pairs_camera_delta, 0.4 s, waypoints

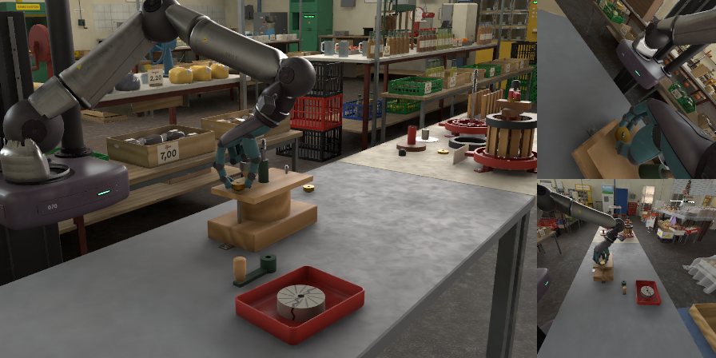R -61 4 1110, 1 96 28, -96 -6 26, 23, tips 15 27 124, 24 65 126, 6 65 125, -10 43 55, -22 42 51. Base. Camera 446, -1 -96 -28

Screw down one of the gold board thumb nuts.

position x=+0 y=+0 z=+0 rotation rx=-0.8 ry=-39.2 rz=-11.6 grip=+18 thumb thumb_x=+0 thumb_y=-9 thumb_z=+0 index index_x=+0 index_y=+9 index_z=+0 middle middle_x=+0 middle_y=+8 middle_z=+0 ring ring_x=+0 ring_y=-2 ring_z=+4 little little_x=+1 little_y=-2 little_z=+3 | base forward=+0 left=+0 turn_left=+0.0
